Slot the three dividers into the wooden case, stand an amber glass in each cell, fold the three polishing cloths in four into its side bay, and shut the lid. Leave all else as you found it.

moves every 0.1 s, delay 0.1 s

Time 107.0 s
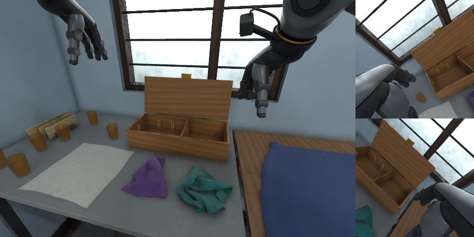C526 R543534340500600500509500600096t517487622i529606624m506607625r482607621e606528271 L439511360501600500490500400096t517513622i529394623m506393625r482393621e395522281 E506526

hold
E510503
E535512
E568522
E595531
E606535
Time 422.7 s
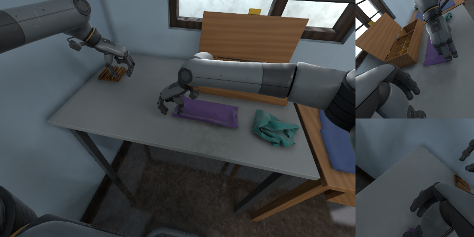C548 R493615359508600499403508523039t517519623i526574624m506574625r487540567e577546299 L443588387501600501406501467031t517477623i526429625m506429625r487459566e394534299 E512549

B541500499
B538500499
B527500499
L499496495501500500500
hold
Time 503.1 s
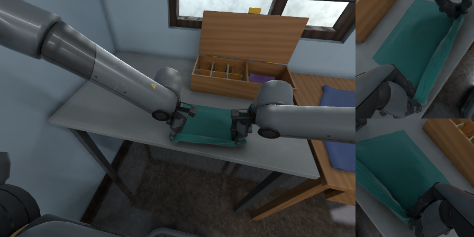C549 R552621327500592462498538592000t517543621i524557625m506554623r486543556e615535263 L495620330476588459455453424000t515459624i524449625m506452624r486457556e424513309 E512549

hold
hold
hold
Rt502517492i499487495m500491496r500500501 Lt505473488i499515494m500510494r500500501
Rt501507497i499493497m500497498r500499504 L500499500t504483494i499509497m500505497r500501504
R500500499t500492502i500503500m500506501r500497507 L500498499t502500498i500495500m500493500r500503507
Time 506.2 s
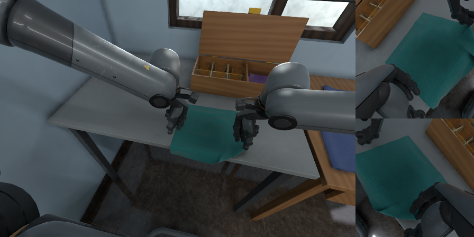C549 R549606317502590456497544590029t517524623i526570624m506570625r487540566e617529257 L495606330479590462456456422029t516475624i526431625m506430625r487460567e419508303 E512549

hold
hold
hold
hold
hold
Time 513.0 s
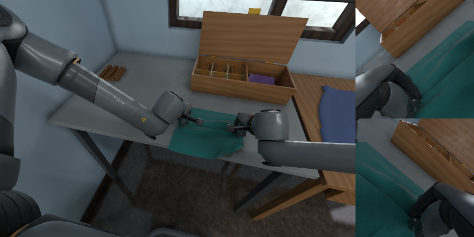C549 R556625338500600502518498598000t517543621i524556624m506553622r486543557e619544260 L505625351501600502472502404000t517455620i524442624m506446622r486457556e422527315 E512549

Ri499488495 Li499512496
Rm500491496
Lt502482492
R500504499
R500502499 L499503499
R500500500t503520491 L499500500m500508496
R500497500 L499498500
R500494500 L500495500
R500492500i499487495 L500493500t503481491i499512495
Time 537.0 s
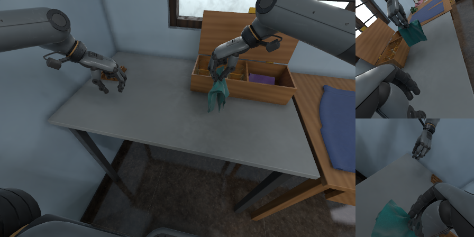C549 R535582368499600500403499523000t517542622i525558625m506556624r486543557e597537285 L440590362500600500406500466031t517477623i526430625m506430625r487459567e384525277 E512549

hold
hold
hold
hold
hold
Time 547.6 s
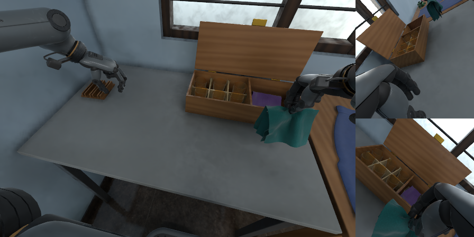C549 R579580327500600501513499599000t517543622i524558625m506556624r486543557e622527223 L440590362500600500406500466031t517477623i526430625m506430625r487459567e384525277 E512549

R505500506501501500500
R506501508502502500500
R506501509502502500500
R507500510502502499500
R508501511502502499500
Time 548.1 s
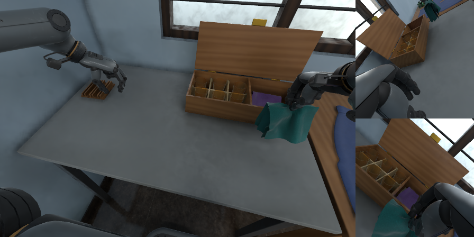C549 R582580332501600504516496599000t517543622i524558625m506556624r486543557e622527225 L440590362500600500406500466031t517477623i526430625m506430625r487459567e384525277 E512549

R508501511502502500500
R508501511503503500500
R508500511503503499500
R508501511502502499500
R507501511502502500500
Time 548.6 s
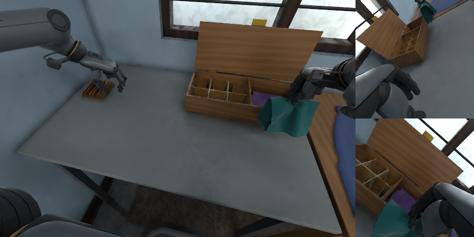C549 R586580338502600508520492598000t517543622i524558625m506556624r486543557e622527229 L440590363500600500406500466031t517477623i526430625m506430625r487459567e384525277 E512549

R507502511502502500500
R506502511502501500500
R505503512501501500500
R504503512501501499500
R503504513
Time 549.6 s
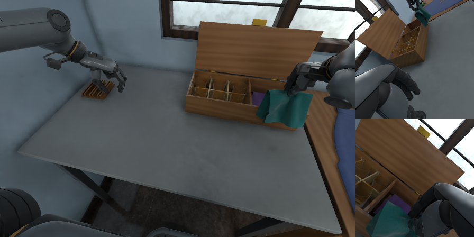C549 R591584352503599511523489597000t517543622i524558625m506556624r486543557e622529240 L440590362500600500406500466031t517477623i526430625m506430625r487459567e384525277 E512549

R503506512
R503506511501500500500
R502507510501500499500e498500509
R502508510502500499500e498500509
R502508510
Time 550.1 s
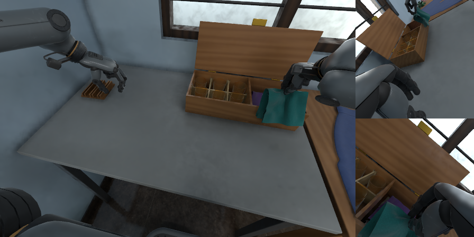C549 R592588358503599513523487597000t517543622i524558625m506556624r486543557e621530245 L440590362500600500406500466031t517477623i526430625m506430625r487459567e384525277 E512549

R503509510501500500500
R502509510501500500500
R502509510502500500500
R502509509
R503509509502500499500
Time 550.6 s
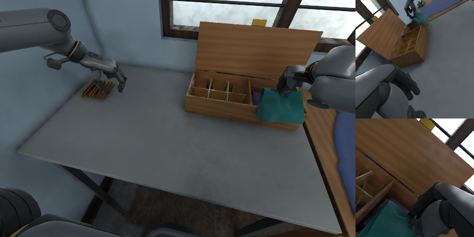C549 R594594364503599515522485596000t517543622i524558625m506556624r486543557e621533249 L440590362500600500406500466031t517477623i526430625m506430625r487459567e384525277 E512549

R503510509
R502510510502500500500
R502509510502500500500
R502509509
R502509509502500500500
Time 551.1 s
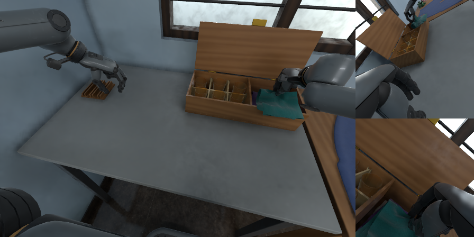C549 R595599369504598518522482596000t517543622i524558625m506556624r486543557e620536254 L440590362500600500406500466031t517477623i526430625m506430625r487459567e384525277 E512549

R502510509
R503510509501500499500
R502509509502500499500
R502509509
R503509509
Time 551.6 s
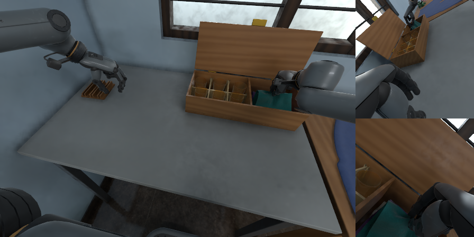C549 R597604374505598520522479595000t517543622i524558625m506556624r486543557e619540258 L440590362500600500406500466031t517477623i526430625m506430625r487459567e384525277 E512549

R502509510501500500500
R502509510
R502509510
R503507510e495502510
R502507510
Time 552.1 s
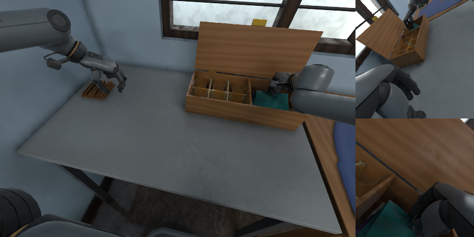C549 R598609380505598521522479595000t517543622i524558625m506556624r486543557e617543263 L440590362500600500406500466031t517477623i526430625m506430625r487459567e384525277 E512549

R502506510
R502505508
R502503507
R501502505
R501501503
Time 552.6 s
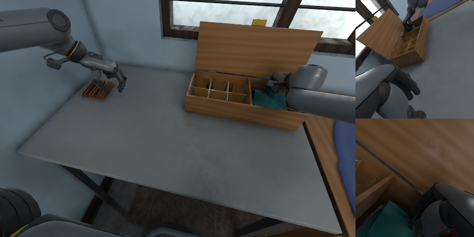C549 R599612384505598521522479595000t517543622i524558625m506556624r486543557e615544267 L440590362500600500406500466031t517477623i526430625m506430625r487459567e384525277 E512549

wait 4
R500500499t503521490
Rt502514494i499489496m500492496r500499502
R500500498t501498500i500500499m500502499r500498506
Rt500493502i500501500m500503501r500499506
R500500498t500486502i501508500m500509501r500499506
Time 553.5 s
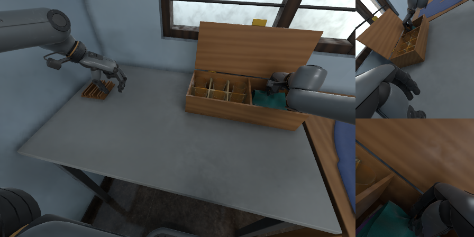C549 R599612384505598521522478595001t517541622i524558624m506557624r487541562e615545267 L440590362500600500406500466031t517477623i526430625m506430625r487459567e384525277 E512549

Rt500483501i501510500m500511500r500499505
Rt500490500i501507500m500507500
hold
hold
hold
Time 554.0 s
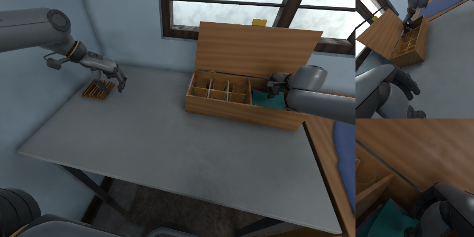C549 R599612384505598521522478595024t517526623i525567624m506567625r487540567e615545266 L440590362500600500406500466031t517477623i526430625m506430625r487459567e384525277 E512549

hold
R499493499
R499486499
R500481499
R499480498
R498479496500499500500
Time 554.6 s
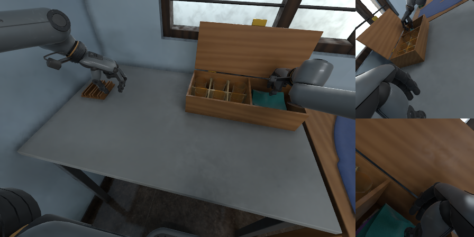C549 R598605383505598521522478595024t517526623i525567624m506567625r487540567e616541265 L440590362500600500406500466031t517477623i526430625m506430625r487459567e384525277 E512549

R499478495500498500500i500501500m500501500
R498478493500497500500
R497478491500497500500t500499500e502486491
R496479490500496500500i500501500m500501500
R496480489500496500500t500498500i500501500m500502500
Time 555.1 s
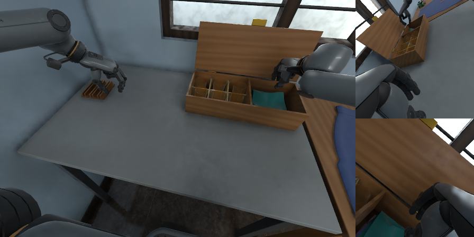C549 R597593379504598522517478596025t517526623i525568625m506568625r487540567e617534259 L440590362500600500406500466031t517477623i526430625m506430625r487459567e384525277 E512549

R496481488500496500500i500501500
R495482487500495500500t500498500i500502500
R495483486499495500500m500501500
R495484486499495500500m500501500
R495486487500495500500i500501500
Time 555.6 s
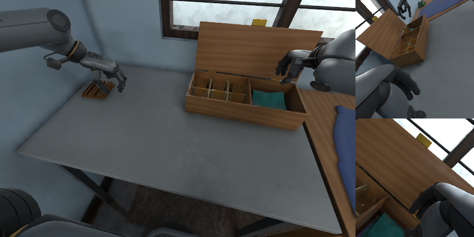C549 R594583372502598522508478597029t517524623i526570625m506570625r487540567e619530252 L440590362500600500406500466031t517477623i526430625m506430625r487459567e384525277 E512549

R495488489500496500500t500499500m500501500
R496489491500497500500
R497492493500498500500
R498497496
R500499499
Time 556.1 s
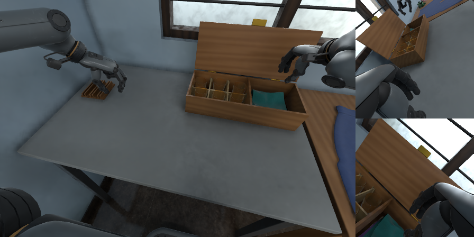C549 R592578367501598522503478597031t517523623i526570625m506571625r487540567e620528247 L440590363500600500406500466031t517477623i526430625m506430625r487459567e384525277 E512549

hold
hold
R496493504501501500500
R493485509502502500500t500499500i500501500m500501500
R490481511503502500500
R488479512504503499500t500498500i500502500m500501500e494493510
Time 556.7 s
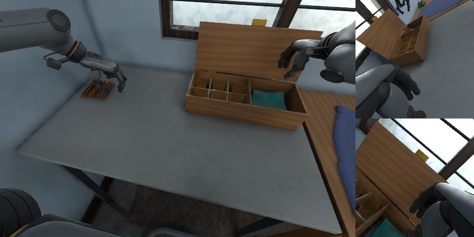C549 R590573371501597525505475597032t517523623i526571625m506571625r487540567e619528249 L440590362500600500406500466031t517477623i526430625m506430625r487459567e384525277 E512549

R488477513504504499500i500501500m500501500
R488476514504504500500i500501500m500501500
R488476514504503500500
R488477515504503499500t500499500i500501500m500501500
R488478517504504499500i500501500
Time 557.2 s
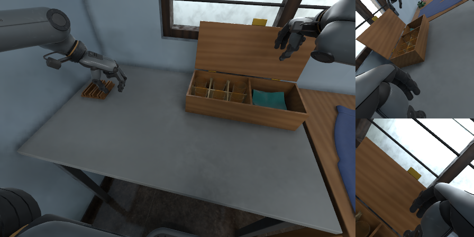C549 R583559379504595532511468594035t517521623i526572625m506573625r487540567e615524257 L440589362500600500406500466031t517477623i526430625m506430625r487459567e384525277 E512549

R489479518504504500500t500498500i500502500m500502500
R490481520504503500500
R491484523504503499500t500498500i500502500m500502500
R491485525504503499500
R491486526504503499500t500498501i500501500m500501500e484496521
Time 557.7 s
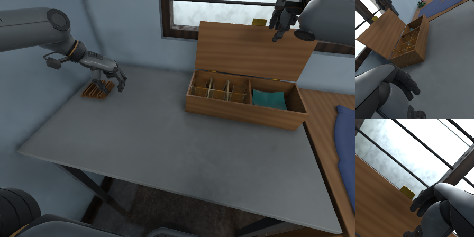C549 R577549391507592538517462591039t517519623i526575625m506575625r487540567e608523268 L440589362500600500406500466031t517477623i526430625m506430625r487459567e384525277 E512549

R493488526504503499500i500501500e483497521
R494490527504503499500t500499500e482500521
R496494527503502499500
R499497527
R501500525
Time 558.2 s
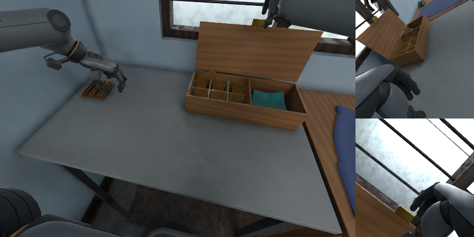C549 R575545406510590542520457588041t517518623i526576625m506575625r487540567e598523279 L440590362500600500406500466031t517477623i526430625m506430625r487459567e384525277 E512549

R501502522
R501502518
R501502514
R501501507
hold
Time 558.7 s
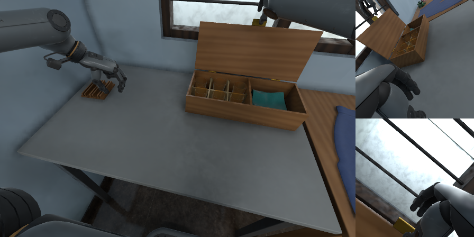C549 R575546415510590542520457588041t517518623i526576625m506575625r487540567e591526286 L440590362500600500406500466031t517477623i526430625m506430625r487459567e384525276 E512549

hold
hold
R500503500m500499500
R500507501t501505500i500498500m500497499r500500499
R500509500t500502500m500497500r500501500
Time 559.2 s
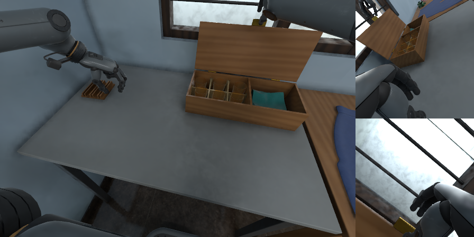C549 R575548415510590542520457588040t517518623i526576625m506574625r487540567e591527286 L440590362500600500406500466031t517477623i526430625m506430625r487459567e384525277 E512549

R500510500t500503500m500498500
R501509500t501511498i500494499m500494499r500500499
R500509500t500504500i500495500m500496500r500499500e501500499
R500507500t500503500m500495500
R500504499t499500501i500497501r500500501
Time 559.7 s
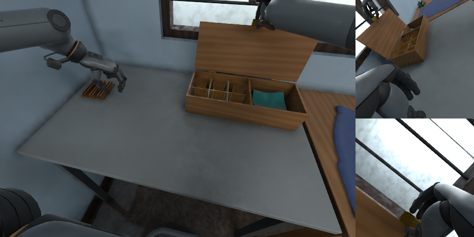C549 R575553415510590542520457588027t517526623i526570624m506568624r487540566e592528286 L440590362500600500406500466031t517477623i526430625m506430625r487459567e384525277 E512549

R500503499t500503500i500499500
Rt501511497i500494498m500495498r500501498
Rt501500500i500498500m500499500r500501500
Rt500504499i500496499m500497499r500500499
Rt499496502i500501501m500500501r500500501
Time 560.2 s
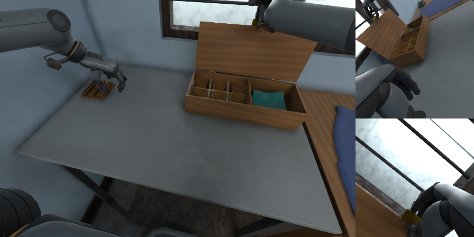C549 R575553415510590542520457588017t517531622i525565624m506564624r487541566e592528286 L440590362500600500406500466031t517477623i526430625m506430625r487459567e384525277 E512549

hold
Rt500505499i500498500m500497500r500500499
Rt500501500i500500501m500500501r500500501
Rt501507498i500497499m500497499r500500499
Rt500498501i500499500m500501500r500500501
Ri500499500m500501500
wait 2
Rt500499500
hold
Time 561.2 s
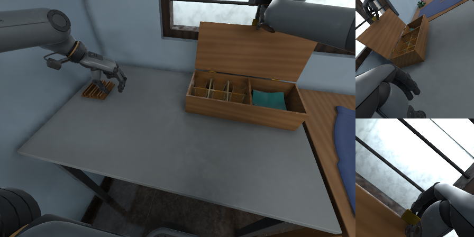C549 R575553415510590542520457588017t517530624i525564625m506564624r487541567e592528286 L440590362500600500406500466031t517477623i526430625m506430625r487459567e384525277 E512549

hold
R500499496
R499498493501500500500
R498498490
R497498489501500500500
R497498488502500500500
